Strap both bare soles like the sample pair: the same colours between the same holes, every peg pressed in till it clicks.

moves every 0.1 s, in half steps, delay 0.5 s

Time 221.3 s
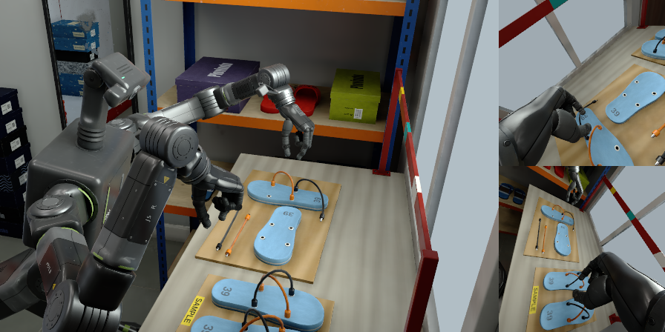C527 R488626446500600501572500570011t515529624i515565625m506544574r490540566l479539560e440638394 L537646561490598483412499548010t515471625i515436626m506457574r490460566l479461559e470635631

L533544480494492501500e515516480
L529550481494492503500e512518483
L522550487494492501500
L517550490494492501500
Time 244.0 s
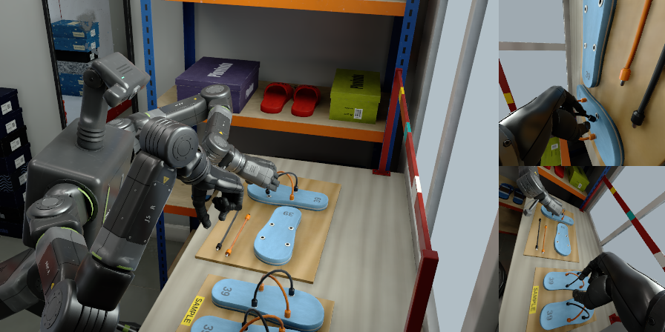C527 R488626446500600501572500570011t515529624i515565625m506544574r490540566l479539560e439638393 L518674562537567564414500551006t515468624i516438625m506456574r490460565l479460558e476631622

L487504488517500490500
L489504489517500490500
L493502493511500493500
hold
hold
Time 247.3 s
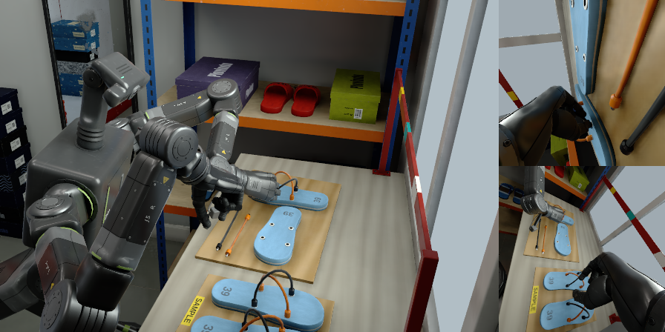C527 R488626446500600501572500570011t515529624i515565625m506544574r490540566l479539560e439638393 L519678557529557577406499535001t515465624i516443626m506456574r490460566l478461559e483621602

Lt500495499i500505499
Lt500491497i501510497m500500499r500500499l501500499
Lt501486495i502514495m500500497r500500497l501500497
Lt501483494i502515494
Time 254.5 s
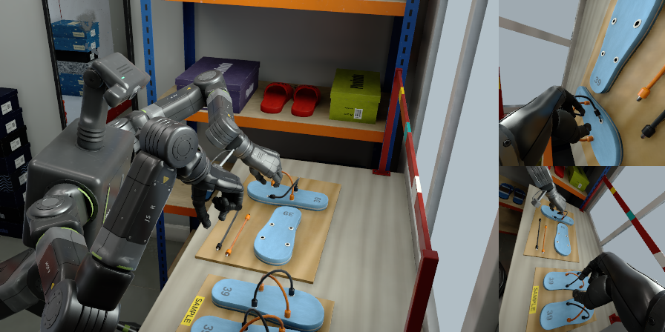C527 R488626446500600501572500570011t515529624i515565625m506544574r490540566l479539560e439638393 L519668560523584550409500542010t515471624i515435625m506457574r490460566l478461560e471620624

L498498502500504498500
L496496501500508498500
L496494499496516498500
L496494499494522501500
L494494501494528503500
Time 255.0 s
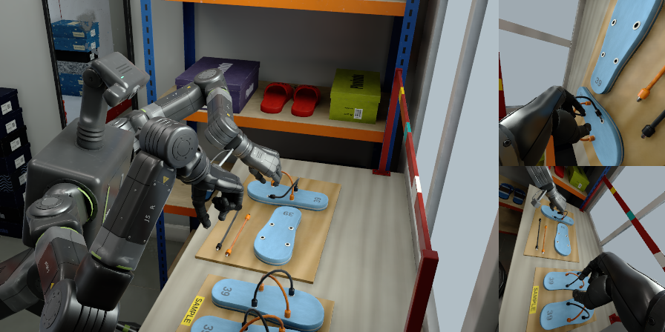C527 R488626446500600501572500570011t515529624i515565625m506544574r490540566l479539560e439638393 L518668559523583551409499542010t515471624i515435625m506457574r490460566l478461560e472619623

L494492499493532505500
L496490499493534507500
L496490499493532507500
L496492499493532509500
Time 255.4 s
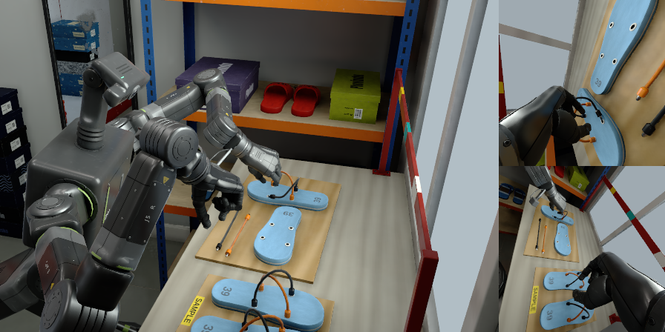C527 R488626446500600501572499570011t515529624i515565625m506544574r490540566l479539560e439638393 L518667559527583549412501547010t515471624i515435625m506457574r490460566l478461560e471619625

L496492499495532511500
L498492500497532512500
L498492498498532512500
L498494498498532512500
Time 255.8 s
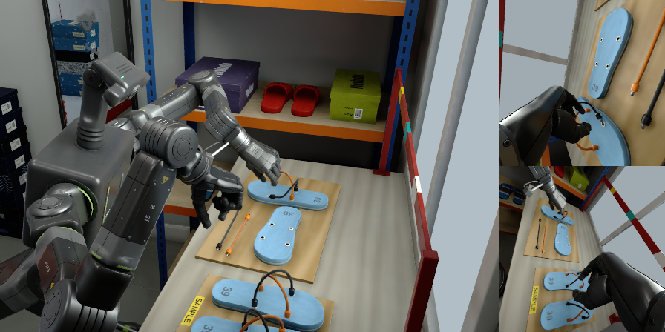C527 R488626446500600501572499570011t515529624i515565625m506544574r490540566l479539560e439638393 L518666558533586539424500565010t515471624i515435625m506457574r490460566l478461560e465623632

L500494498500532512500
L502498500500532512500
L502500500502532514500e507500495
L502502498502532516500
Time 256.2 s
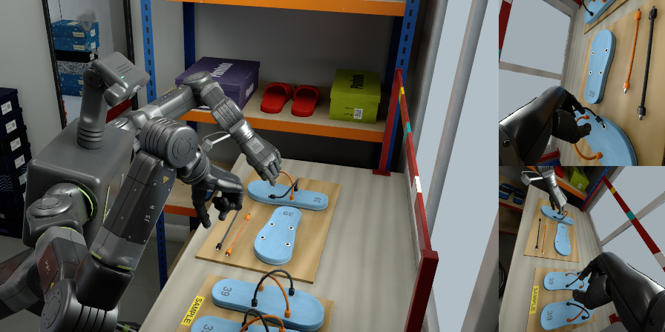C527 R488626446500600501572500570011t515529624i515565625m506544574r490540566l479539560e439638393 L517665557534590528441498581010t515471624i515435625m506457574r490460566l478461560e461625638

L504502497504530517500
L504504499506530517500
L504504499508530515500
L504504499510530515500
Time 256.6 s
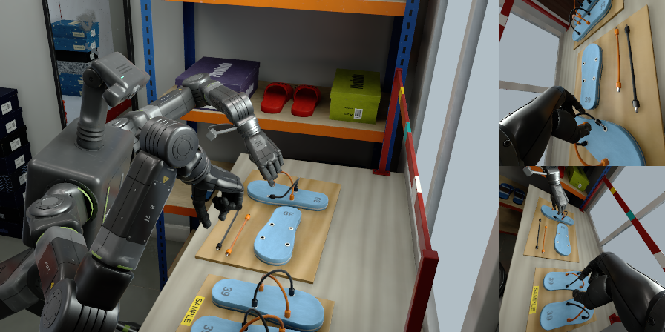C527 R488626446500600501572500570011t515529624i515565625m506544574r490540566l479539560e439638393 L518664556532593520461493592010t515471624i515435625m506457574r490460566l478461560e460627638

L504506497510530517500
L504504497512528518500
L504504497512528518500
L502504496514528518500
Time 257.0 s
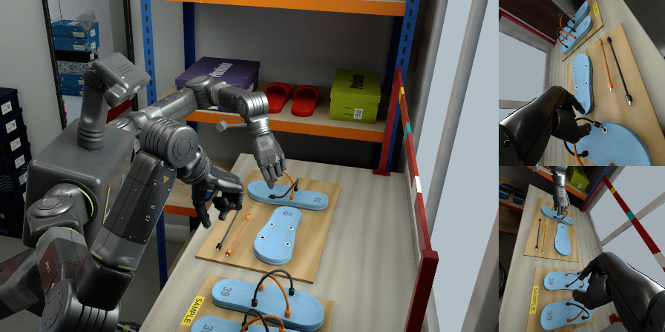C527 R488626446500600501572500570011t515529624i515565625m506544574r490540566l479539560e439638393 L519666556524596517483487598010t515471624i515435625m506457574r490460566l478461560e464628636

L504506497516528518500e532492452
L504506497516526518500
L504504497518526518500
L503504494518526518500
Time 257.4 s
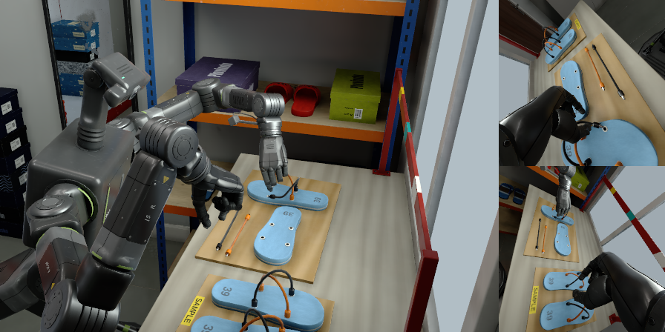C527 R488626446500600501572500570011t515529624i515565625m506544574r490540566l479539560e439638393 L520667555516597519506480598010t515471624i515435625m506457574r490460566l478461560e470628629

L503506494520524517500
L502508496520522515500
L502510498518520514500
L501514504515516510500
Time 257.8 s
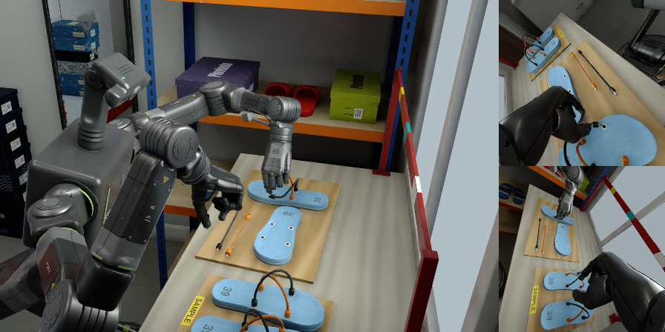C527 R488626446500600501572500570011t515529624i515565625m506544574r490540566l479539560e439638393 L520668555508596527528472592010t515471624i515435625m506457574r490460566l478461560e477627620

L501518508513510506500
L500518512510504499500
L498520512506500497500e500498500
L498516512505498495500e497496506
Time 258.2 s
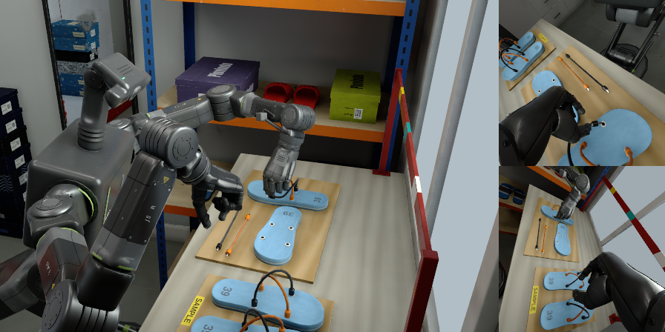C527 R488626446500600501572500570011t515529624i515565625m506544574r490540566l479539560e439638393 L521670554502592539548465581010t515471624i515435625m506457574r490460566l478461560e483626608

L497510508503498494500e497500508
hold
L498500502500498498500
hold
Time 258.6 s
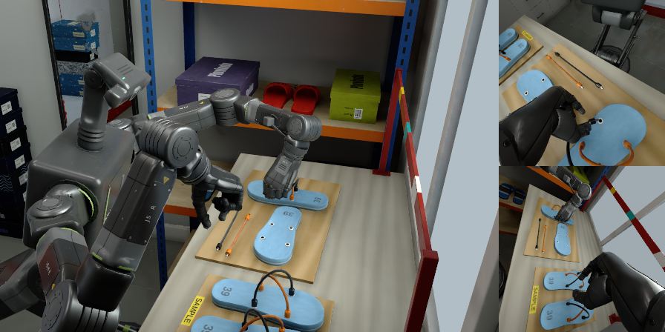C527 R488626446500600501572500570011t515529624i515565625m506544574r490540566l479539560e439638393 L522673555501588547556460573010t515471624i515435625m506457574r490460566l478461560e485628603

hold
L499506508
L501512510
L500514512
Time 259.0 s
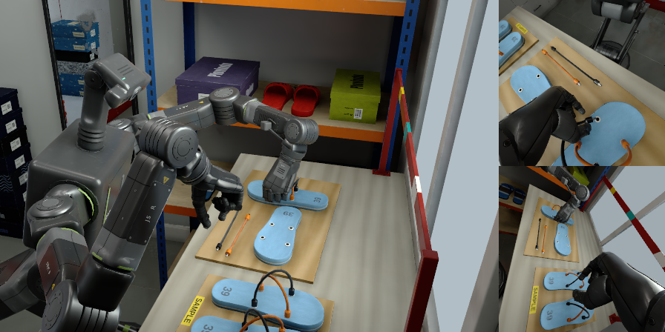C527 R488626446500600501572499570011t515529624i515565625m506544574r490540566l479539560e439638393 L522676556503587549554457572010t515471624i515435625m506457574r490460566l478461560e484627604

L499510508
hold
hold
hold
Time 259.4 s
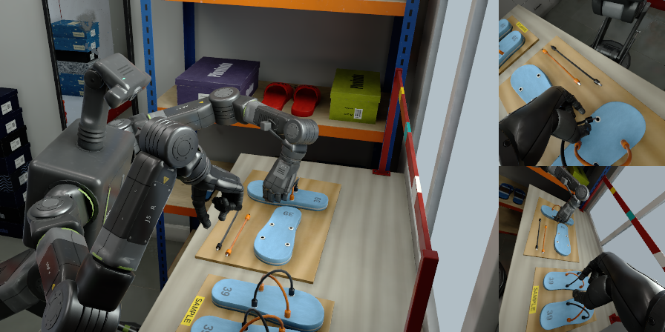C527 R488626446500600501572499570011t515529624i515565625m506544574r490540566l479539560e439638393 L522677557503587550553456573010t515471624i515435625m506457574r490460566l478461560e484627605

Lt500495500i500504500
hold
Lt500495500i500504500
Lt500496500i500504500
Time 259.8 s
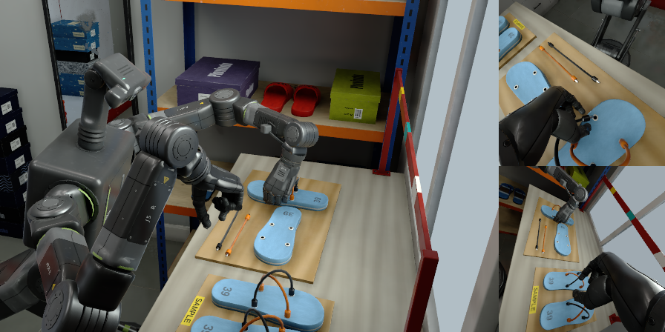C527 R488626446500600501572500570011t515529624i515565625m506544574r490540566l479539560e439638393 L522679558503587550553457573010t515471624i515435625m506457574r490460566l478461560e484629606

Lt500496500i501504500
Lt500501500i501505500
Lt500496499i500503499
Lt501491497i501507497m500500498r500499498l501499498
Lt501486495i501509496m500500497r500500497
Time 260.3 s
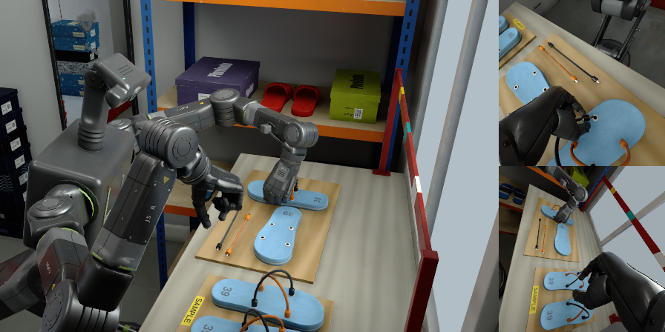C527 R488626446500600501572499570011t515529624i515565625m506544574r490540566l479539560e439638393 L522679558503587550553457573004t515467624i516439625m506457574r490460566l478461560e484629606

Lt501488496m500500497r500500497l501500497
Li502510497m500500497r500500497l500500497
Lm500500497r500500497
Lm500500497r500500497l500500498
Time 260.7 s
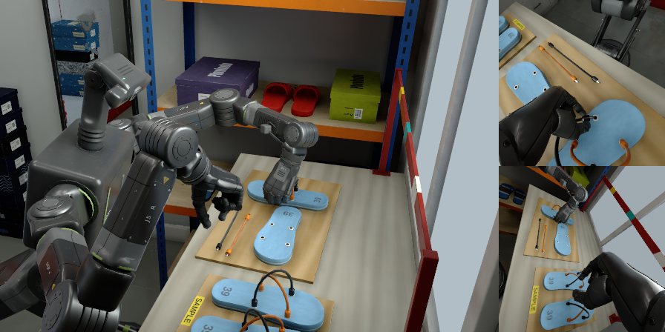C527 R488626446500600501572499570011t515529624i515565625m506544574r490540566l479539560e439638393 L522679558503587550553457573003t515467625i516442626m506457574r490460566l478461560e484629606

Li501511496m500500497r500500497l501499498
hold
Lm500500497r500499498l500499498
L500494502
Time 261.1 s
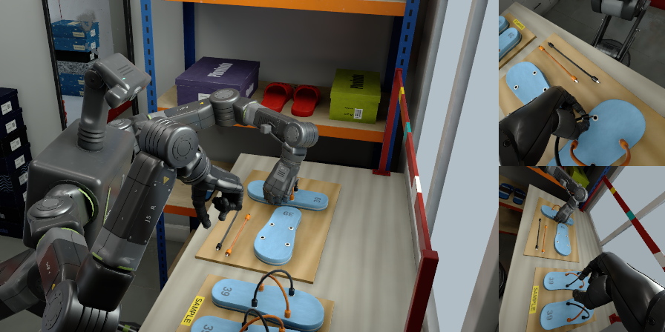C527 R488626446500600501572499570011t515529624i515565625m506544574r490540566l479539560e439638393 L522679558503587550553457573000t515464624i516441625m506456571r490460562l479461556e484629606

L498490504498500498500m500500497r499499498l500500498
L495488505491500491500
L495488507482498482500
L495488509477496477500m500499499r500498499l500499499
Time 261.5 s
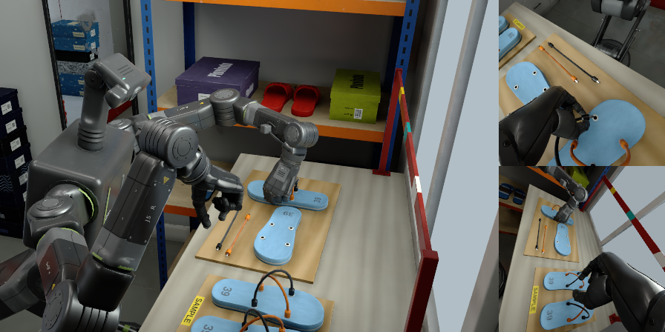C527 R488626446500600501572499570011t515529624i515565625m506544574r490540566l479539560e439638393 L522679558503587550553457573000t515464624i516442625m506456567r490460559l479460554e484629606

L493488509475496477500
L493488509475496477500
L493490509475496477500
L493492511475496477500e460510559
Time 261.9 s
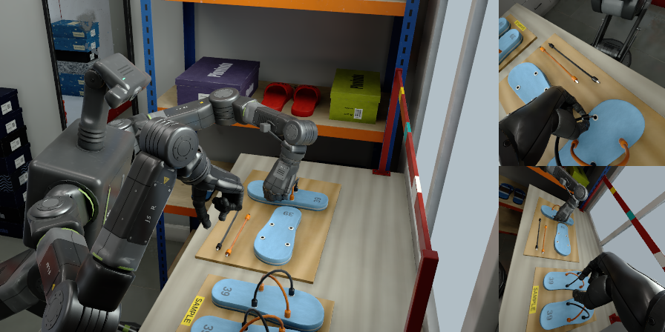C527 R488626446500600501572499570011t515529624i515565625m506544574r490540566l479539560e439638393 L522678558505588548552457574000t515464624i516442625m507456564r490459557l479459552e483628608

L493492511475496477500
L493494511475498477500
L491496509475498477500
L491496509475496477500
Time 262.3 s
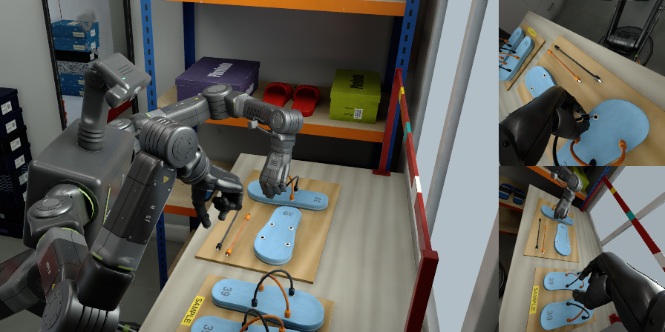C527 R488626446500600501572499570011t515529624i515565625m506544574r490540566l479539560e439638393 L522676559519593532543462582001t515464624i516442625m507455563r490457556l478458551e477629620

L491496511477496477500
L493498511477496477500
L493500509475498477500
L491498509475498477500
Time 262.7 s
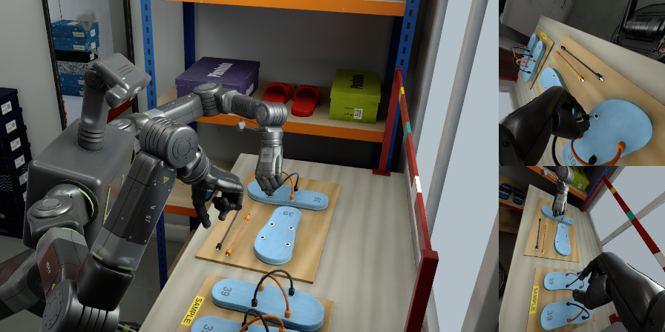C527 R488626446500600501572499570011t515529624i515565625m506544574r490540566l479539560e439638393 L521675560535592516535471589001t515464624i516442625m507455563r490457556l478458551e469632632

L491498509475496477500
L491500509475496477500
L491502509477496477500
L491502509477496477500
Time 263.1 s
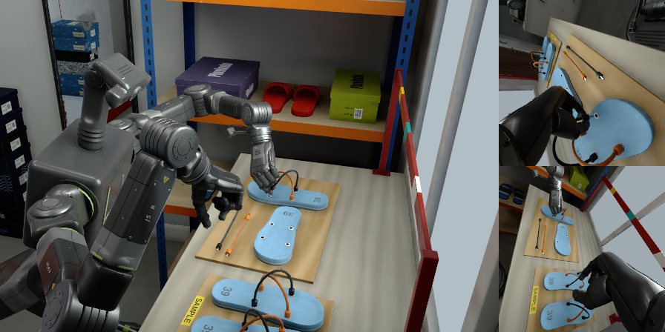C527 R488626446500600501572499570011t515529624i515565625m506544574r490540566l479539560e439638393 L520674562550587502529481594001t515464624i516442625m507455563r490457556l478458551e459637642

L491502509477498477500
L495500505484498484500
hold
L498498500
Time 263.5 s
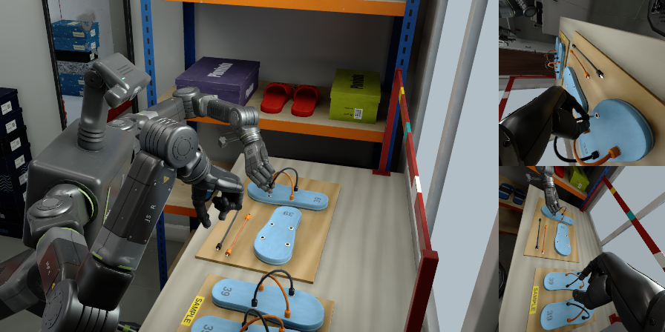C527 R488626446500600501572500570011t515529624i515565625m506544574r490540566l479539560e439638393 L519674563564576489524494597001t515464624i516442625m507455563r490457556l478458551e448643650

hold
hold
L498498500
hold
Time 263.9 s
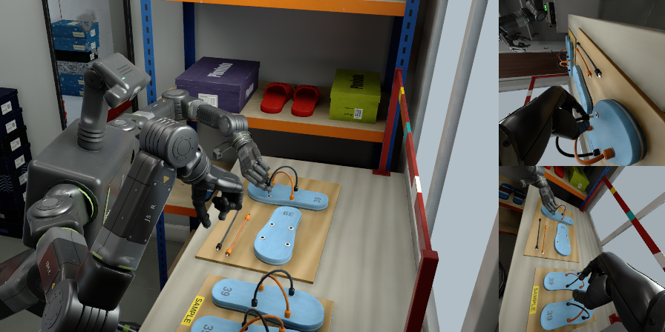C527 R488626446500600501572500570011t515529624i515565625m506544574r490540566l479539560e439638393 L519674564575564480522505597001t515464624i516442625m507455563r490457556l478458551e438646654

hold
hold
hold
L498498498
hold
